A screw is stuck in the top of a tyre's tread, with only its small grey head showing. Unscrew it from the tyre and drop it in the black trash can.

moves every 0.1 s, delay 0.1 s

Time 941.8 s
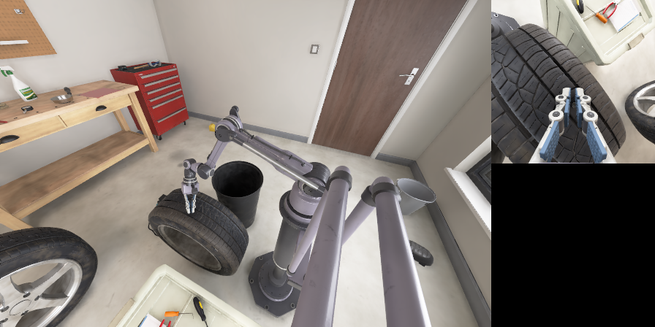C539 R428677374495588452414472457008

R495496503
R494499503
R498501500
hold
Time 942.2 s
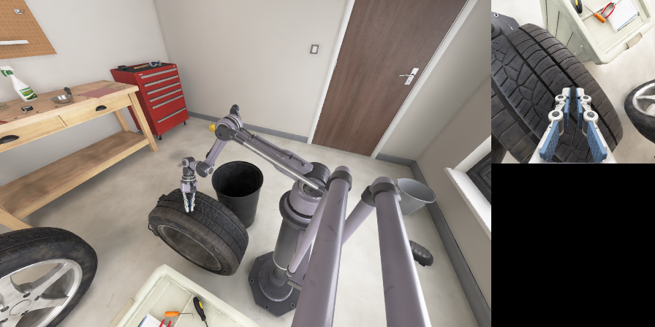C539 R427675375495588453414472457008

hold
hold
R500498500
R500497500
R499498501
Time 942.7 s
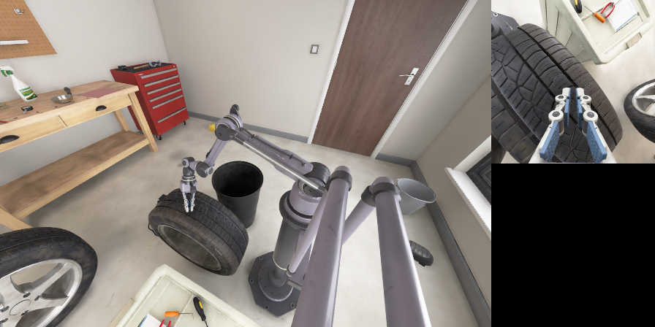C539 R426675374495588453414472457008

hold
hold
R501501499
R501501498
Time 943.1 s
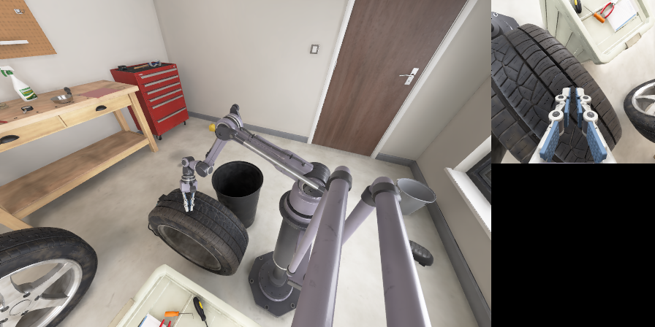C539 R426675374495588453414472457008

hold
hold
hold
R499500502
R498499503
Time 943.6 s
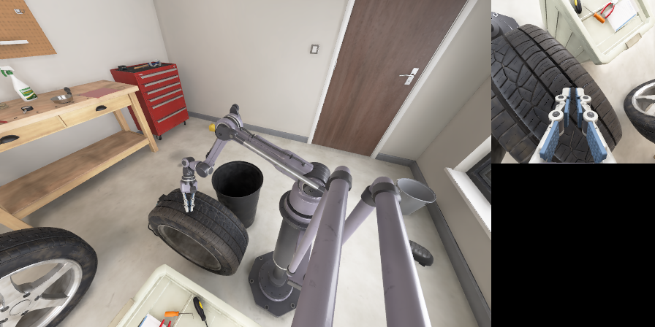C539 R426675374495588453414471457008

R500500501
R501501499
hold
hold
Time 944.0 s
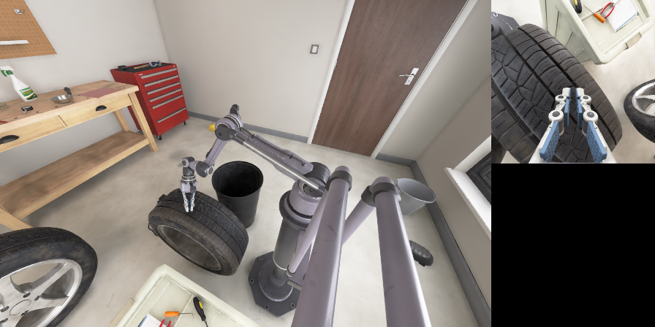C539 R426675374495588453414471457008

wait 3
R500501500
R500502500
R500503501
R500503501
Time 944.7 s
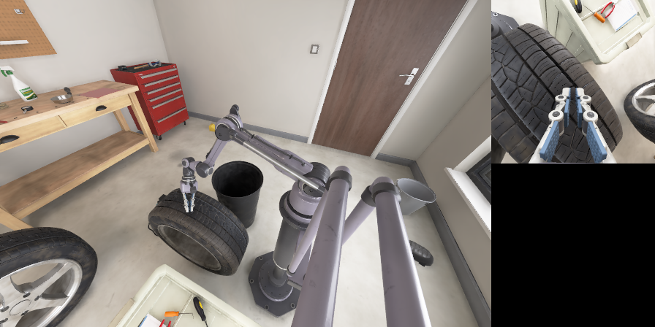C539 R426676374495588453414471457008

R500502501
R500502501
R500502501
hold
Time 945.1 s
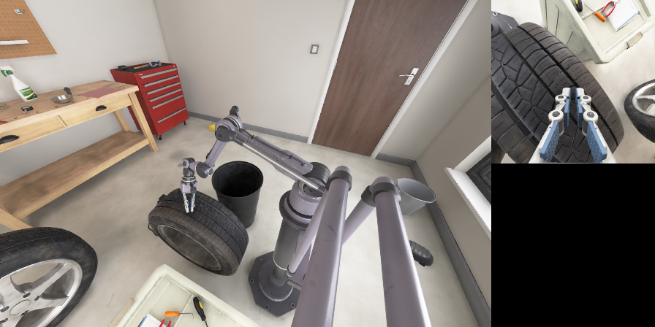C539 R426676375495588453414471457008

hold
R500497501
R500493500
R499494500
R498498500
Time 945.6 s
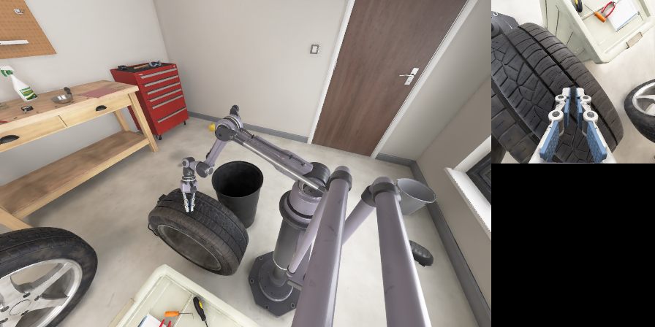C539 R426675375495588453414472457008

R499500500
R500501498
R501501498
hold
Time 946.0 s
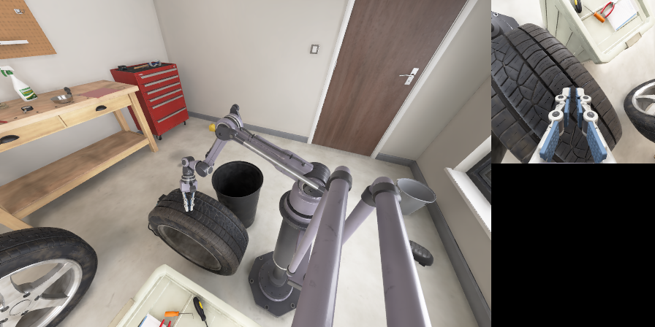C539 R426675375495588453414472457008

hold
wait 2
R500501500
R499502500
R499502500
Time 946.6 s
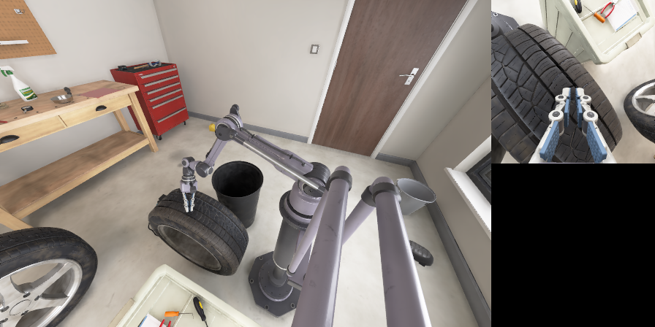C539 R426675374495588453414471457008

R500502501
R500503501
R500503502
R500503502
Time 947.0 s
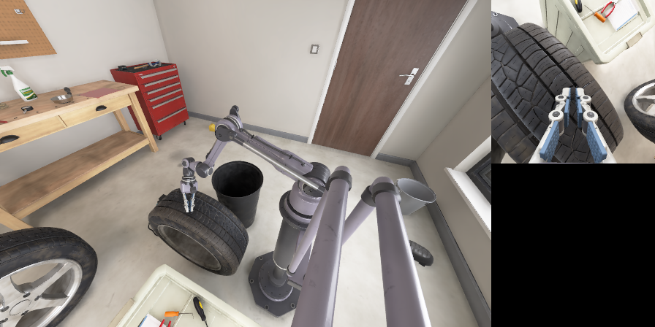C539 R426676374495588452414472457008

hold
hold
hold
R501497500500500500505
R501494500
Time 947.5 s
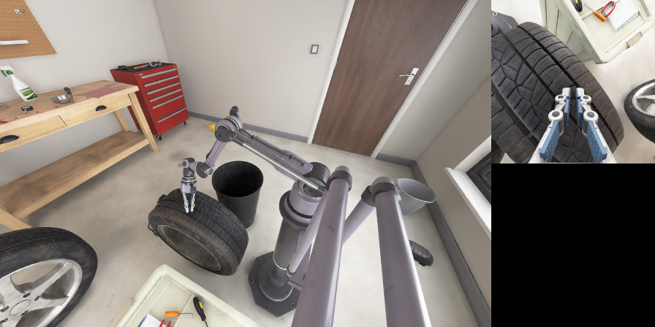C539 R426677375494588452414471457008

R500493499
R500495499
R500499499
R500501500
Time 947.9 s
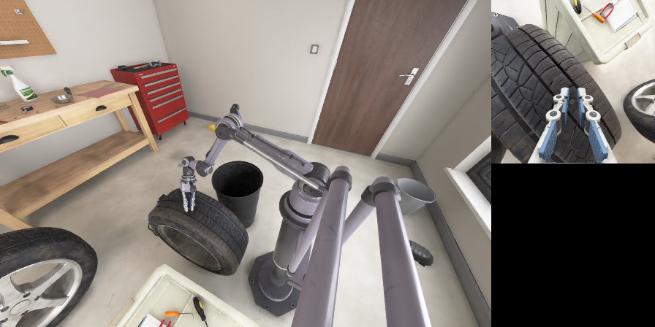C539 R426674375494588452414471457014

hold
R500501500
hold
hold
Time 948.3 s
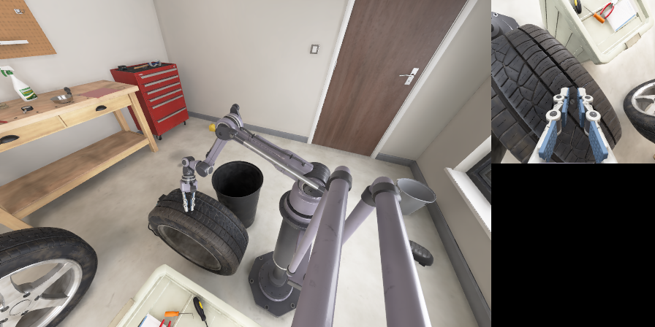C539 R426675375494588452414471457014

R500499500
R500498500500501500500
R500497500500506500500
R500497499499512500500
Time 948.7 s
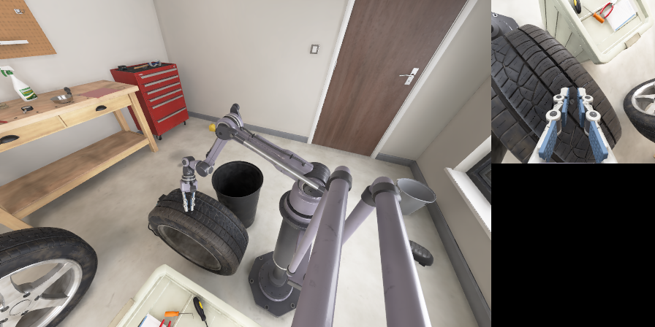C539 R426674375494588452414471457013

R500497499499520501500
R500499500499527502500
R499500499498531502500
R499500499498533502500
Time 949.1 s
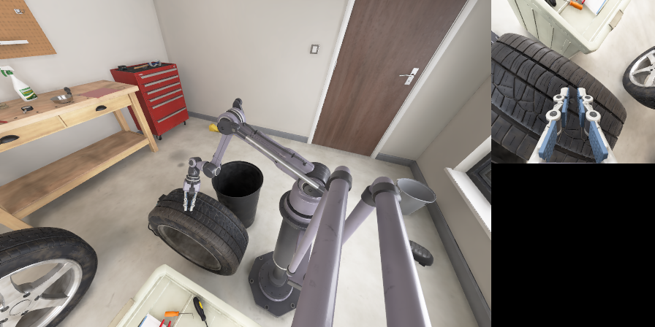C539 R426673374479587455406470484014

R500499499498533501500
R499499499499533500500
R497499500500525499500
R498499500501511500500
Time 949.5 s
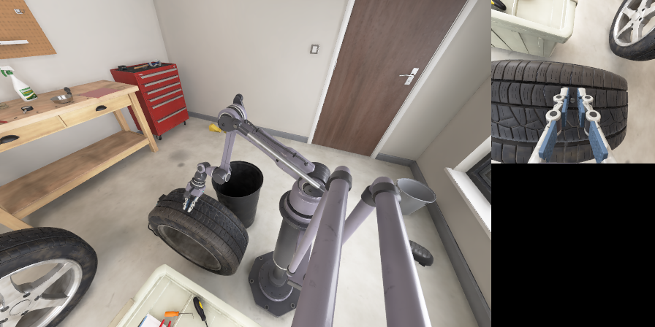C539 R426673374457586471412469537014

hold
R500500500500500500500
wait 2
R500499500
R500498500500499500500
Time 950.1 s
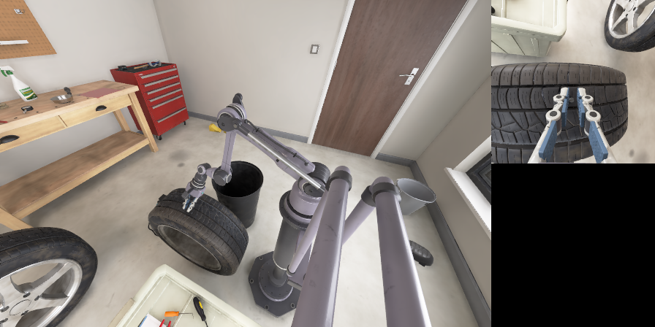C539 R425673374456586474414469541014

R501500500500494499500
R501502500501488499500
R501502500502480499500
R501501501502474499500
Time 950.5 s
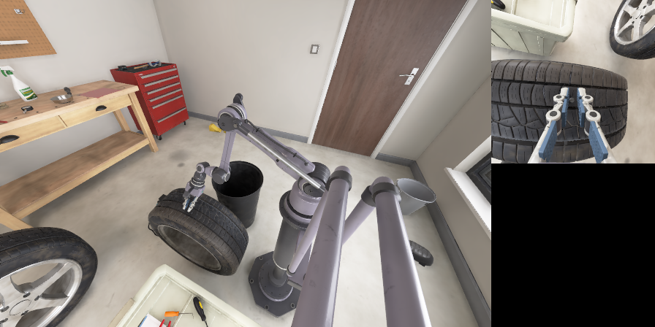C539 R426673374461587469409469529013

R502501502502470499500
R502501502502467499500
R501500501502467499500
R501500501502467498500
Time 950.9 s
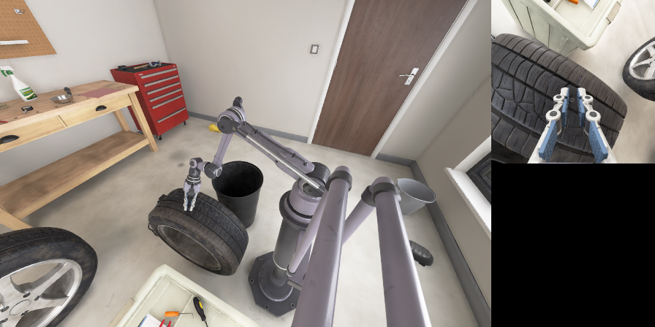C539 R426673375479588458406470484014

R501500502503467498500
R501500502503467498500
R500500502502466498500
R500500502502466498500
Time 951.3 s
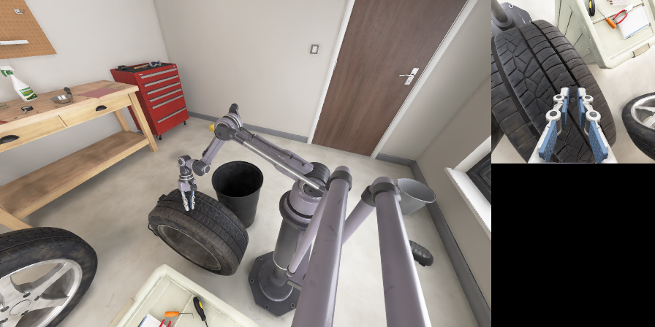C539 R427673375504590457426474439014

R500501502503467498500
R499501502503467498500
R499500502503467498500
R499500502503467498500
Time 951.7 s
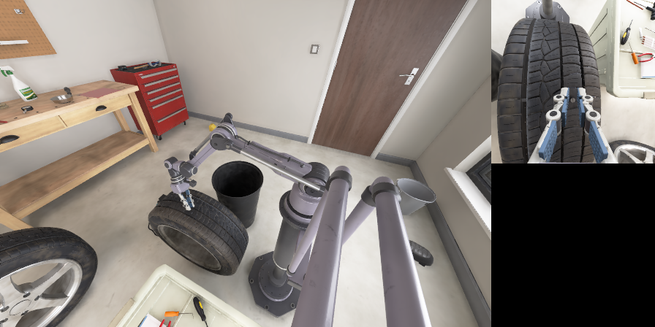C539 R427673376527591468465478409013

R498500502503467498500
R498500502503467498500
R498499501503467498500
R497499501503467498500
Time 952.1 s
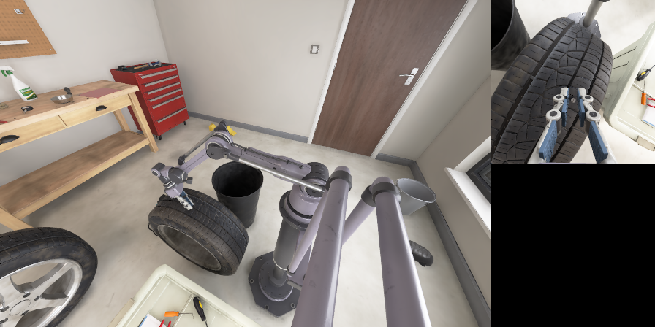C539 R426673377540591490513483402014

R498500501503470498500
R498500500503474498500
R498501500502480499500
R499501500502487500500
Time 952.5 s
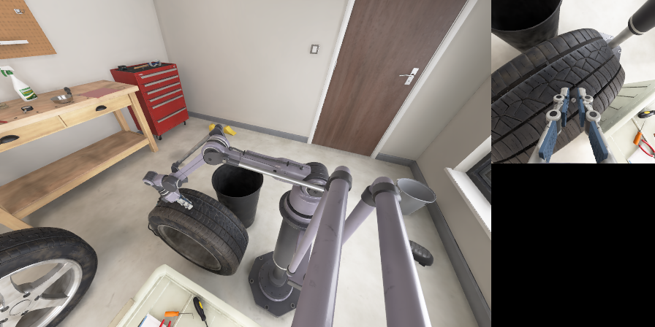C539 R425673377543590512553486416014

R500502501501494500500
R499503500
hold
hold
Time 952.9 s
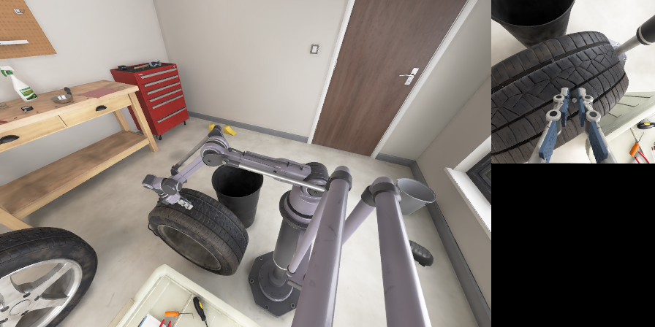C539 R425674378542590516560486421013

hold
R500500500500500500496
R500500501
R500501500
R501501499
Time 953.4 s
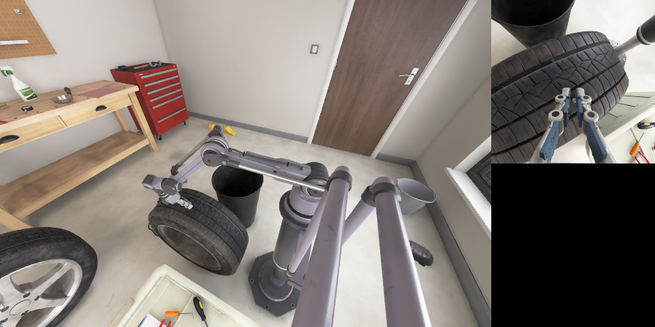C539 R425674378542590516560486421009

R501501498
hold
hold
hold
R499499502
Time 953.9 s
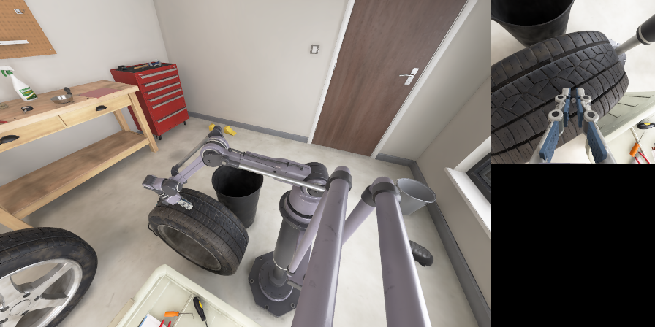C539 R425674377542590516560486421009

R498499503
R499500501
R501501499
hold
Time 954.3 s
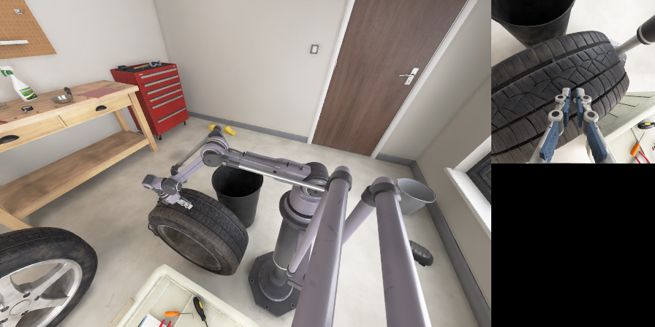C539 R424674378542590516560486421009

R501500499
hold
hold
R499500501
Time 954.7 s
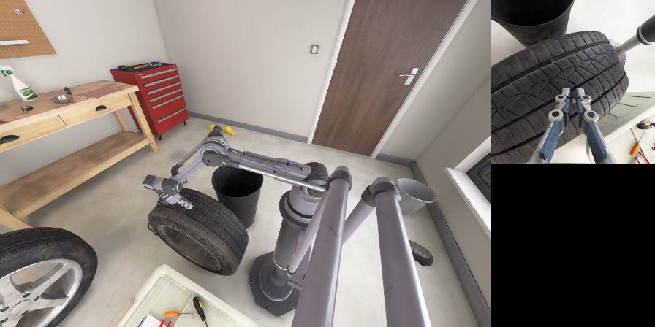C539 R425674378542590516560486421009

R498500502
R499500501
R501500499
hold
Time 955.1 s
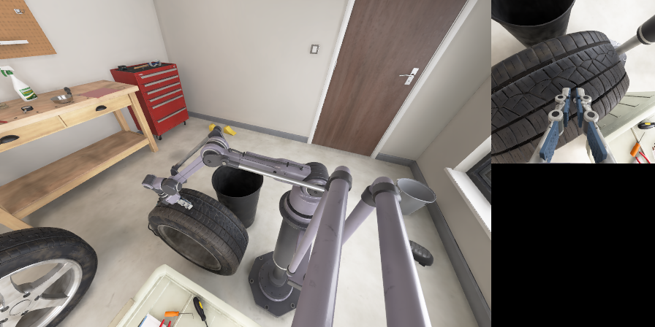C539 R424674378542589516560486421009

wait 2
R500501500
R500502500
R500502500
R499502500
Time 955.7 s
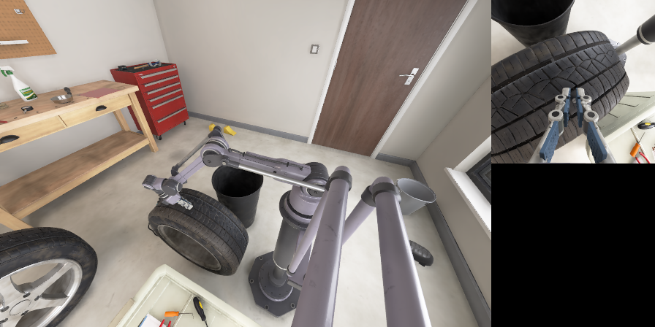C539 R425675378542590516560486421009

R499503500
R499503500
R498504500
R498505500
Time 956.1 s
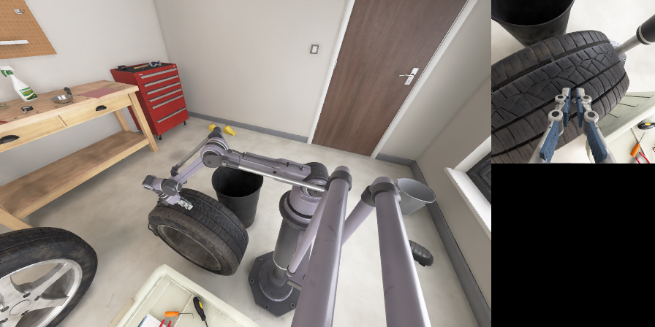C539 R425675378542589516559486421009

hold
R499505500
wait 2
R499501500500500501504
R500498499
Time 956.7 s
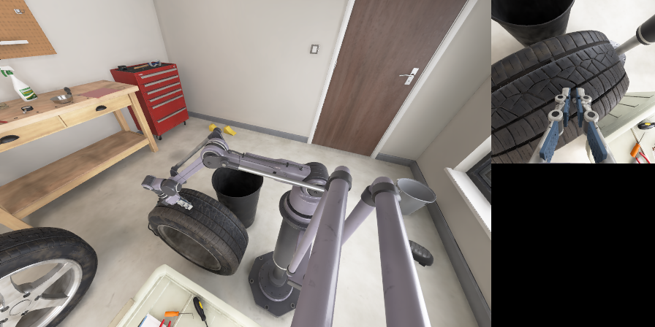C539 R424675378543589516559486421009

R500497499500500501497
hold
hold
hold
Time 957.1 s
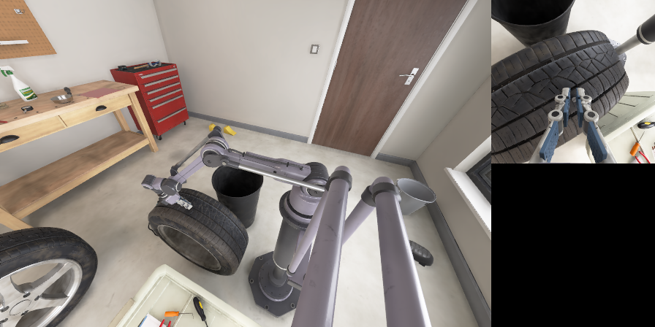C539 R424674378542590516560486421008

R500500501
R500500502
R501501500
hold
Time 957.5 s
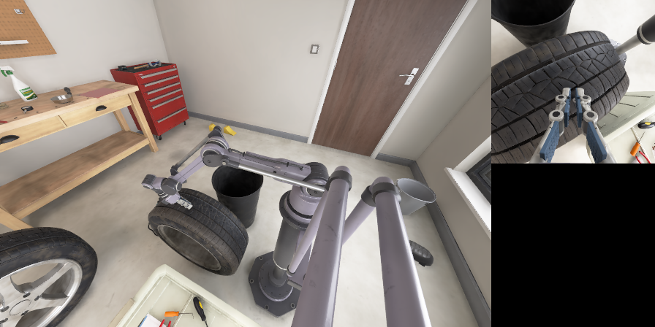C539 R424674378542590516560486421008

R501501498
hold
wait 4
R500501500
R500502500
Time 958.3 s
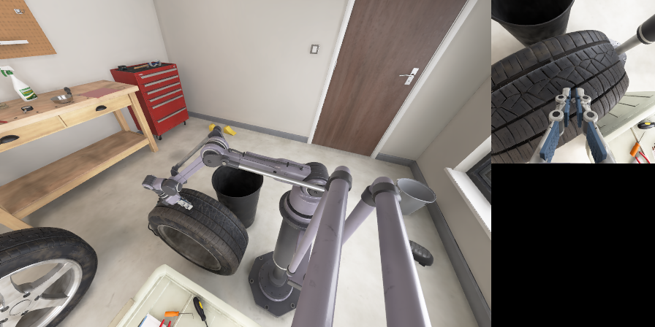C539 R425675377542590516560486421008

R499502501
R498503501
R498504500
R498505500
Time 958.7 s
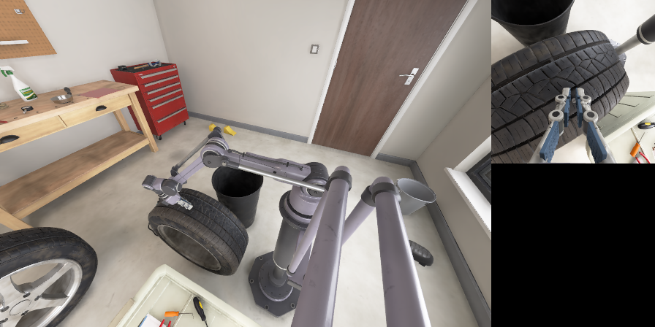C539 R424675378542589516559486421008

hold
hold
R499505500
R499506500500500501492
R499508500
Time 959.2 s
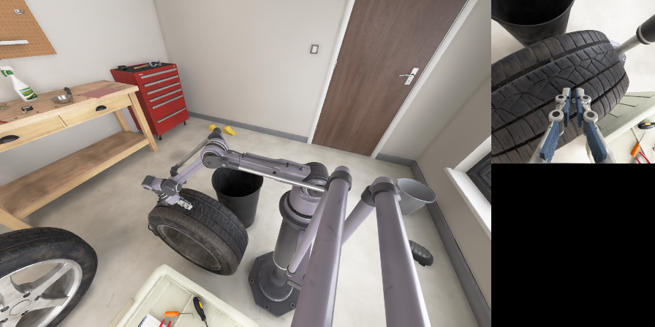C539 R424675378542589516559486421008

R499510500
R500510499
hold
hold
R499510500501492501500
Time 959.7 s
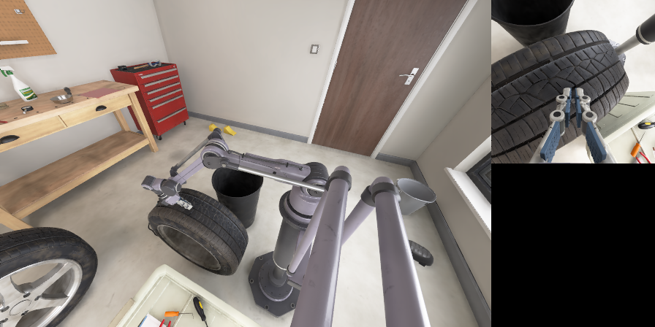C539 R424675378543589516559486421006

R499510500502484501500
R499510500502481501500
R498510500502481501500
R498510500502481500500
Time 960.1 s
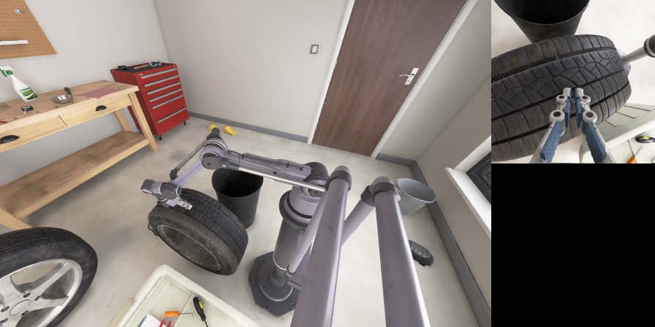C539 R424675378540588525572487432006

R498509500501482500500
R499509500500488501500
R499509500
hold
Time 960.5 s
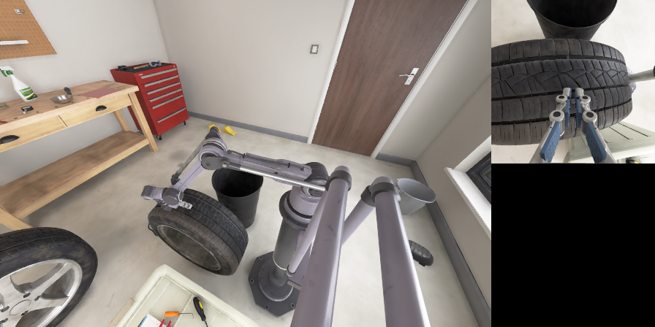C539 R424675378534587537586488450002

hold
R498503497498499501507
R499500498
R499496498499500501500
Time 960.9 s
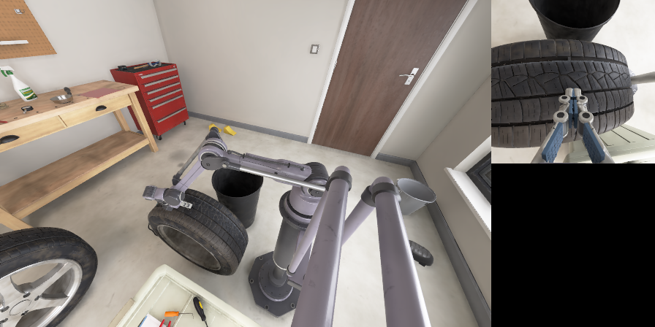C539 R424676379533587537586488451000

R500493499500502501500
R501493500499508501500
R501495500498515501500
R501498499498518501500
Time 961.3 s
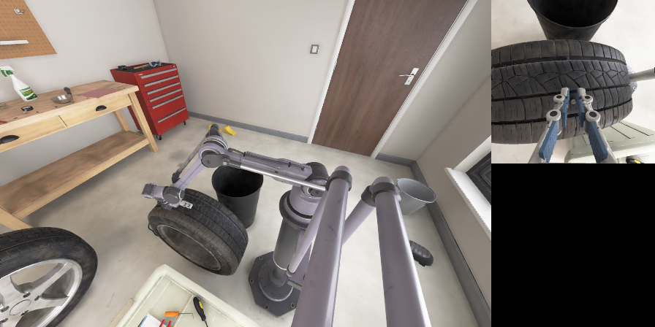C539 R424674378533588534584488447013

R501500499498518500500
R500501500498518500500
R500501500498517501500
R500502500498511501500
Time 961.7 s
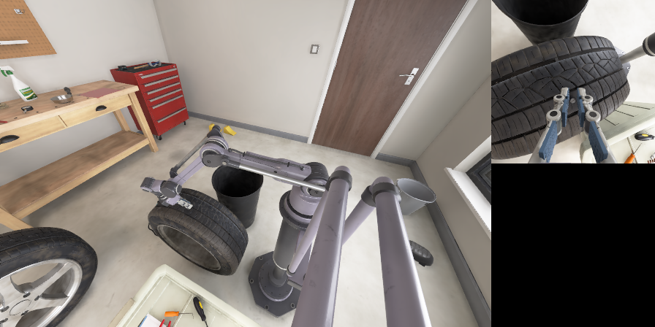C539 R424673378540589523569487429013

R500502500
hold
R500501499
hold
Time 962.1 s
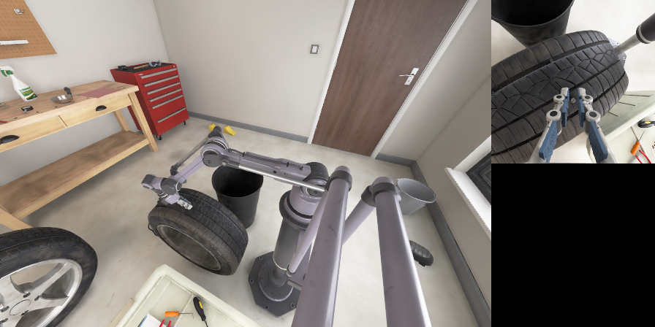C539 R424674378542590515559486420013

hold
R498500502501495500496
R497499503501490499500
R499500501501493499500
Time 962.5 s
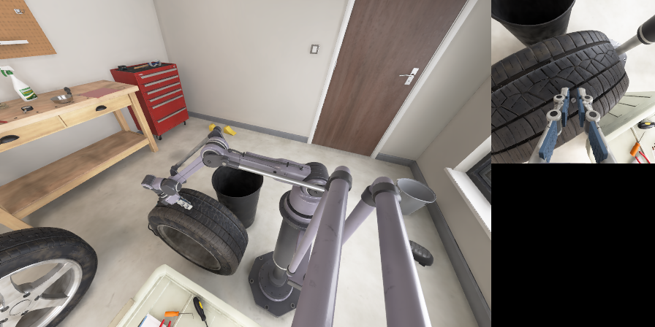C539 R424674378541590517562487422009

R501501499
hold
hold
hold
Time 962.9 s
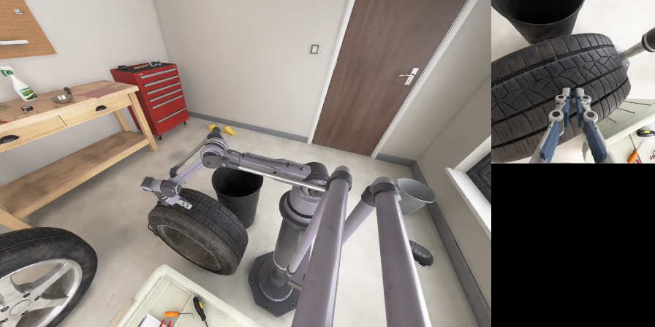C539 R424674378541589521566487426008

R499499501
R499499502
R500500501
R501501499
hold
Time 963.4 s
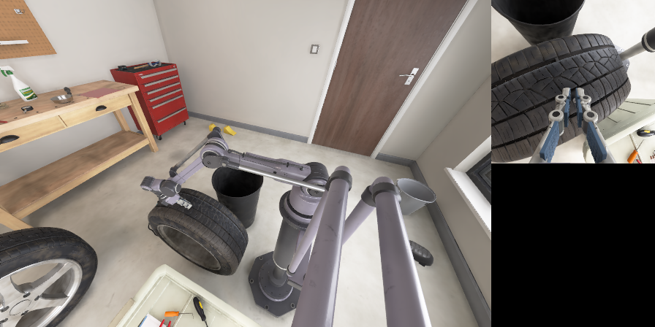C539 R423674378541589520566487426008

R501500499
hold
hold
hold
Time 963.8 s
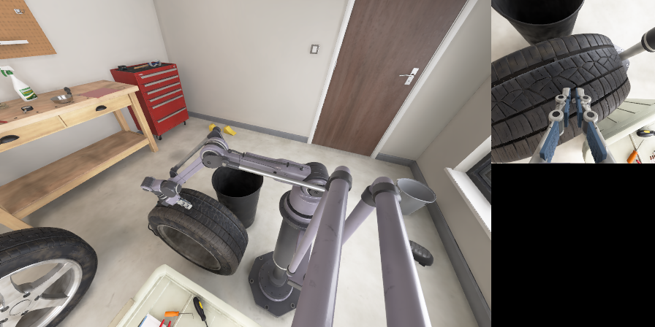C539 R424674378541589520566487426008

R500501500
R499502500
R499502500
R499502500
R499503500
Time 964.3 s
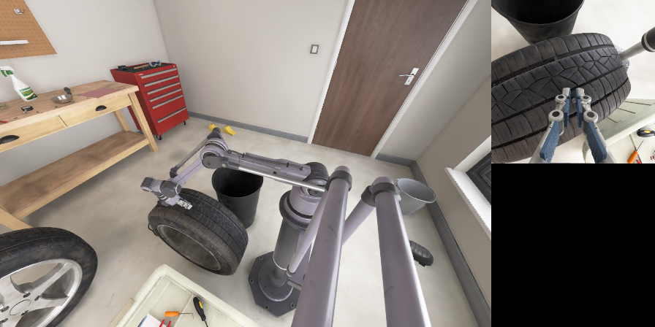C539 R424675378541589520566487426008

R498504500
R498505500
R498505500500499501500
R499505500
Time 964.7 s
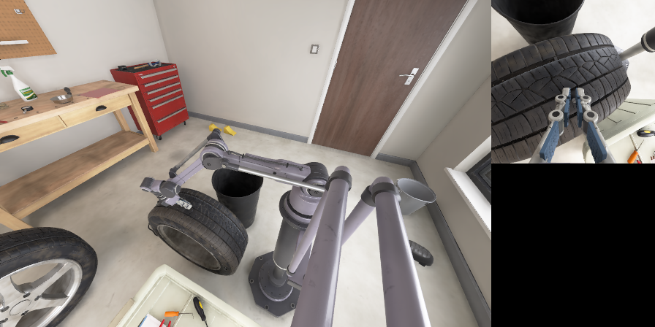C539 R423675378542589521566486426008

hold
hold
R500501500
R500498500
R499497501
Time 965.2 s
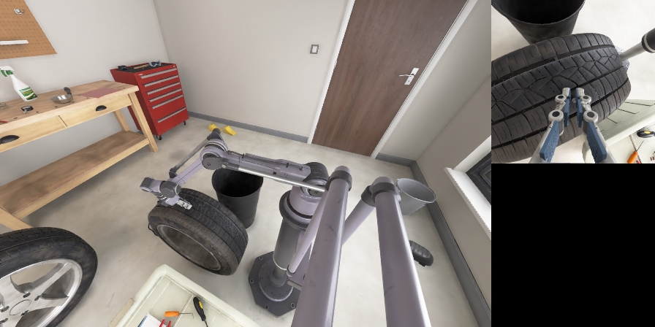C539 R423675378541589521566486427008

R499498502
R501500501
R502501499
hold
